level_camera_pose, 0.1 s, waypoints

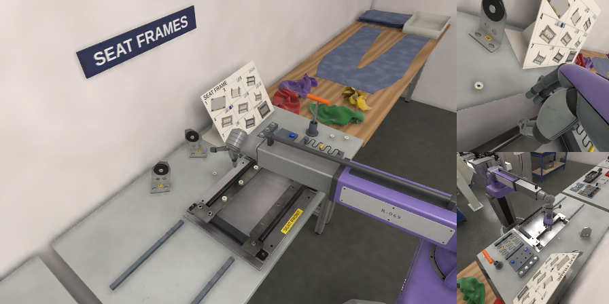R -11 872 895, 1 100 0, 0 0 100, 32, tips 15 24 122, 24 71 123, 7 71 122, -9 32 78, -18 32 70. Base. Camera 999, -3 68 74, 100 4 0
R497718474501600500500500600032t500500500i500500500m500500500r500500500l500500500 B500500500

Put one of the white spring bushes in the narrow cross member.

R480727480500600500473501596032l500500501
